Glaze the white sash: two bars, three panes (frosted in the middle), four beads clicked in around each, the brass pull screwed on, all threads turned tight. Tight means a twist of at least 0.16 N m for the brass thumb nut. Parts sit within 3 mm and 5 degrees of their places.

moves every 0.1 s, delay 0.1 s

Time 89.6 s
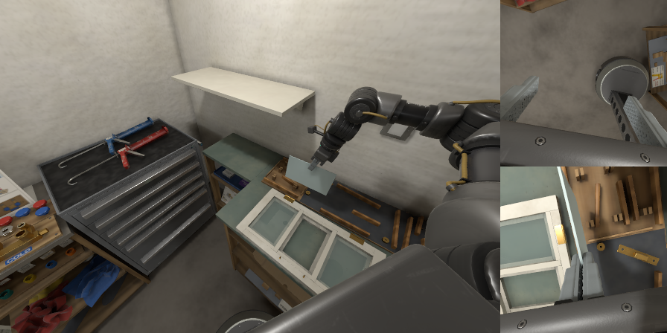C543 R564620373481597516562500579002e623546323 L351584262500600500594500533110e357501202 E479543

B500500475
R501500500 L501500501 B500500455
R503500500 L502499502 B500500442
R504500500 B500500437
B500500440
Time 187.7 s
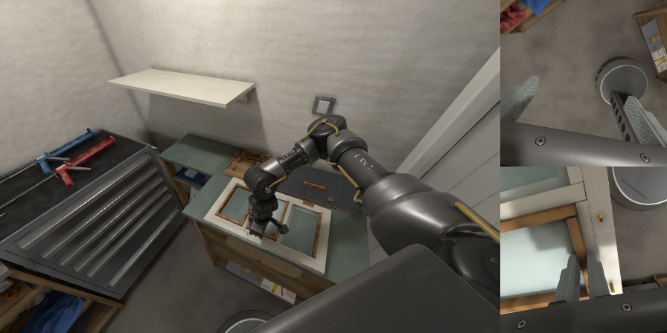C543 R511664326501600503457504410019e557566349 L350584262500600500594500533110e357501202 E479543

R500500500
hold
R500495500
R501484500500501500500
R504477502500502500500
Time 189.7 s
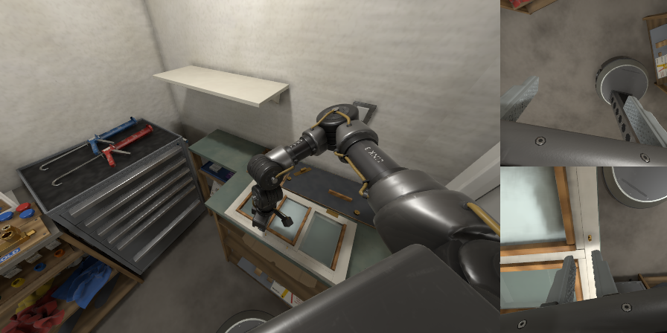C543 R513654328501600504453504412022e561559350 L350584262500600500594500533110e357501202 E479543

R500500500 B500500580
L500500498 B500500580
B500500580
B500500576
B500500571
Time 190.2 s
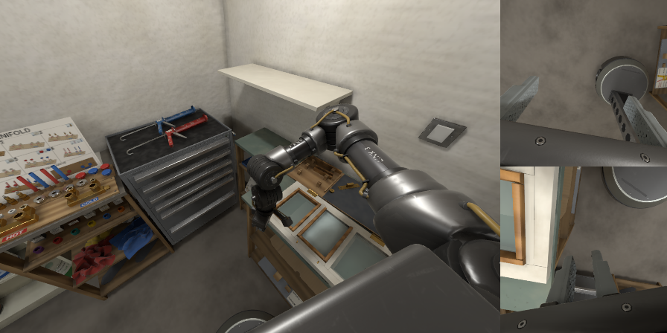C543 R513654328501600504453504412022e561559350 L350584262500600500594500533110e357501201 E479543

B500500563
L501499501 B499500554
B499500543
R501500500 L501500501 B500500531
R502500500 L502500502 B500500518
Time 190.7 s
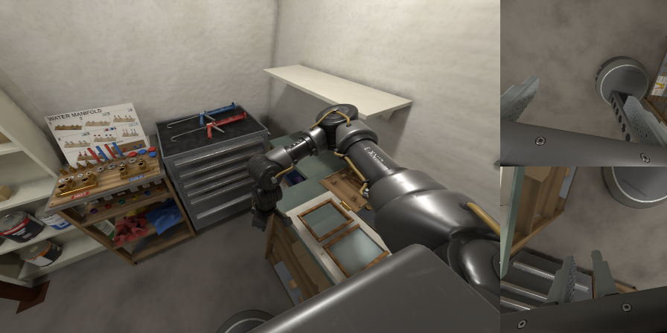C543 R513654328502600504453504412022e562559349 L350584262500600500594500533110e357501203 E479543

B501500504
B505500489
L501499502 B513500475
R501501502500501500500 B520499460
R501501503 L500500506 B527499447
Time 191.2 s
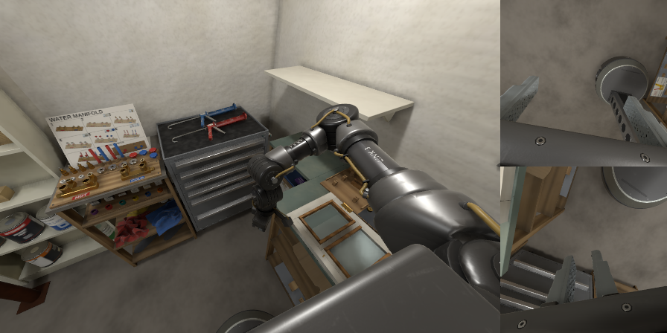C543 R513654329501600504453504412022e559559351 L350584263500600501594500533110e357501200 E479543

B532498436
B536498429
R502501501 L502500502 B538497424
B540497422
B539497424
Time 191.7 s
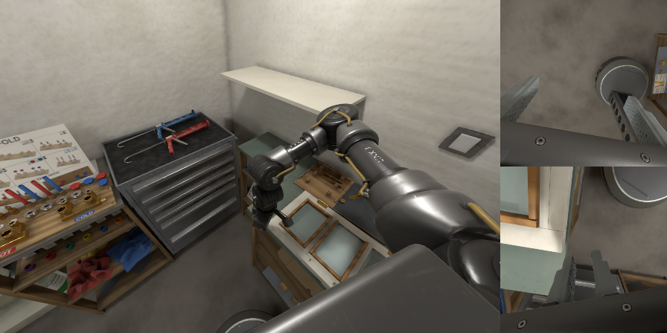C543 R514654328502600504452504412022e558559350 L351584263500600500594500533110e359501196 E479543

B538498429
B534498436
B529498444
B522499454
L501498496 B515499471
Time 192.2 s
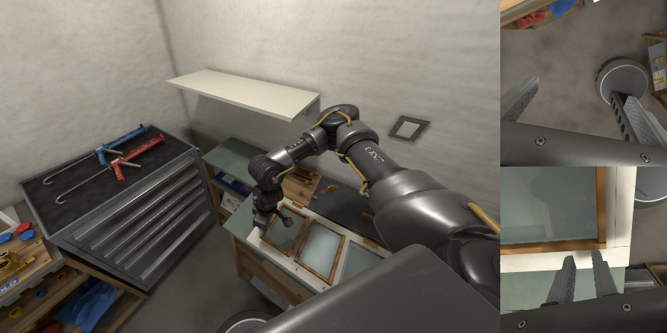C543 R514655328502600503452504412022e560559349 L351585263500600500594500533110e358500198 E479543

B508499486
R498498497 L499500494
hold
hold
hold
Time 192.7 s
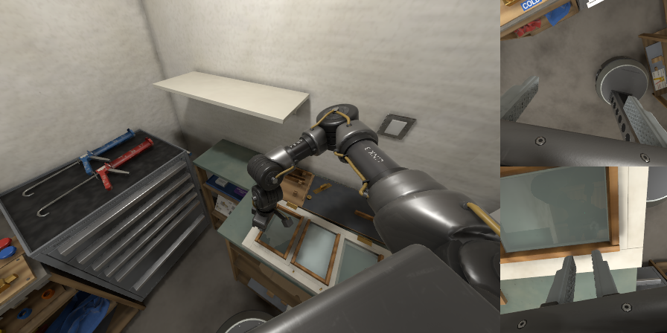C543 R513654328502600504453504412022e561559350 L350584262500600500594500533110e357501203 E479543

R501501502
L501499502
hold
hold
R507499511500500501500
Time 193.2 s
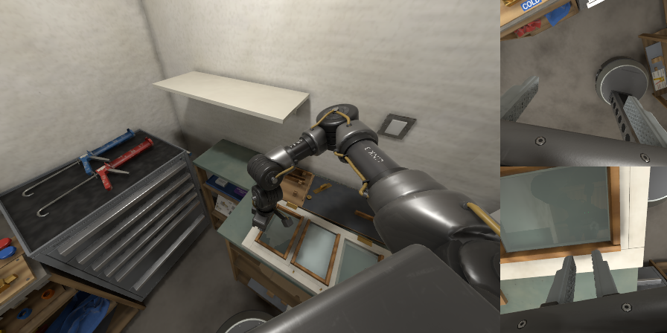C543 R513654328502600504452504412022e561559350 L350584262500600500594500533110e357501202 E479543

R515499525
R526499541501500503500
R532500550501500504500
R537499557501500504500
R536499558501500504500
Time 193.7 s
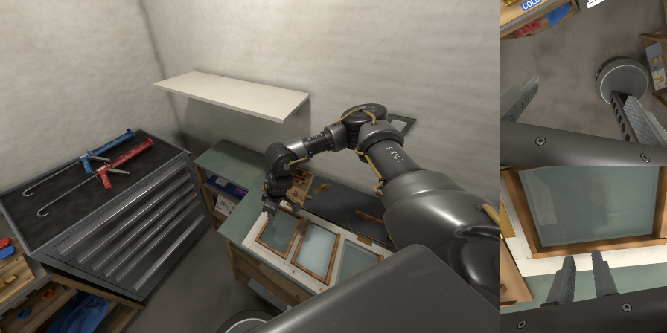C543 R524654345498600505452503412022e577558348 L350584262500600500594500533110e357501202 E479543

R536498558501500504500e538494489
R535499557501500503500
R536498558502500503500
R536499558502500504500
R536498559502500504500
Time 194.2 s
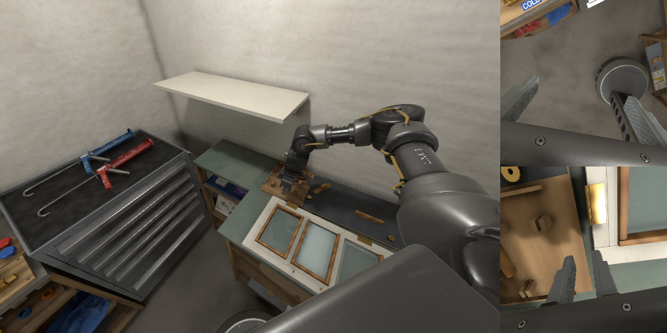C543 R545654376491599506452501412022e596556342 L350584262500600500594500533110e357501202 E479543

R536499558501500504500
R534498557501500503500
R533499554502500503500
R526499544
R519500531501500502500
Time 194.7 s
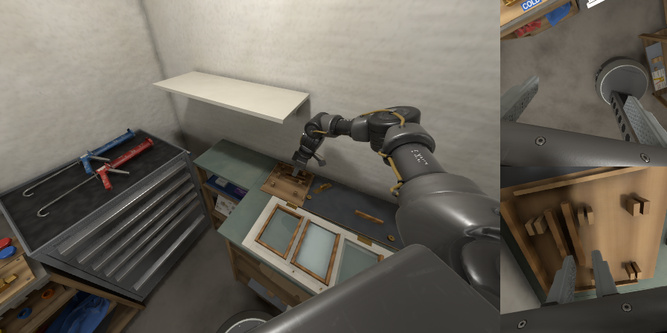C543 R562653402485599508452500412022e592558343 L350584262500600500594500533110e357501202 E479543

R510500517
hold
hold
hold
hold
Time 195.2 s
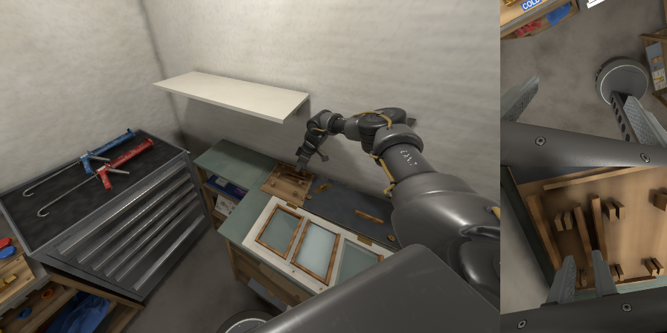C543 R565653407484598508452500412022e589559345 L350584263500600500594500533110e357501202 E479543

R499513499
R499525499
R500532498
R500527500
R500517500
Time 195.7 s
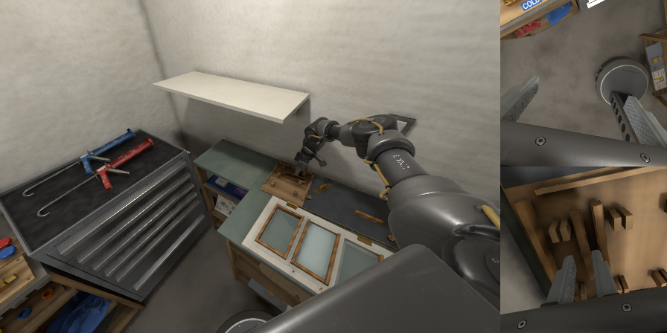C543 R565662406484598508452500412022e587564345 L350584262500600500594500533110e357501202 E479543

hold
hold
hold
hold
R500500500500500500478
hold
